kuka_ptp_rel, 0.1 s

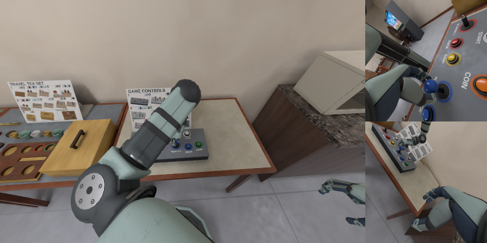R joints 146 78 63 126 67 -24 -81, 392 -259 1133, 0 1 -100, 65 76 0, 53, tips 13 6 105, 20 72 105, 5 72 105, -8 34 55. L joints 109 -4 -39 85 -66 -56 -140, 395 298 918, -1 1 -100, 96 27 0, 31, tips 12 -17 105, 21 -60 106, 5 -60 105, -8 -36 47. Torso joints 788. Base. Head 36 49. Camera 117 44 1518, 53 39 -76, 59 -81 0

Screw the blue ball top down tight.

R: PTP_REL {A1 0.01, A2 0.06, A3 -0.01, A4 -0.02, A5 0.04, A6 -0.02, A7 -0.07}
L: PTP_REL {A1 1.62, A2 4.66, A3 2.31, A4 1.44, A5 1.19, A6 2.24, A7 7.02}
L: GRIP(32.8)
L: SET_thumb({thumb_x 0.6, thumb_y 3.1, thumb_z 0.2})
L: SET_index({index_x -0.5, index_y -2.1, index_z 0.0})
L: SET_middle({middle_x 0.0, middle_y -1.9, middle_z 0.0})
